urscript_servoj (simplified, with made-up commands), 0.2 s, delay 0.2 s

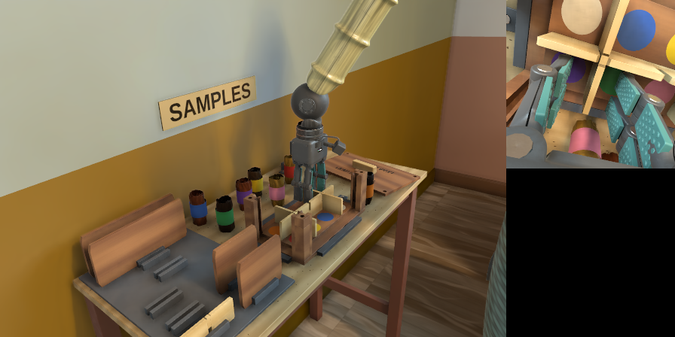R joints 146 9 11 118 -27 -32 25, 645 -183 51, 0 0 -100, -4 100 0, 48. Torso joints 505. Camera 125 539 507, 65 -65 -40, -73 -68 -6
servoj([2.5481, 0.1647, 0.1953, 2.0653, -0.4701, -0.5566, 0.4352])
rq_move(146)
set_torso([0.505])

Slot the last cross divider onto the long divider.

servoj([2.6058, 0.1851, 0.2236, 2.0616, -0.4655, -0.6314, 0.3909])
